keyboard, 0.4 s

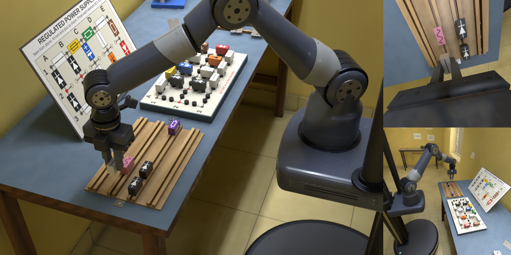R -226 839 918, 0 100 1, 93 0 -37, 19. Base. Camera 909, -3 62 78, 100 4 0

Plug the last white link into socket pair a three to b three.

> d38 r28 w54 x9
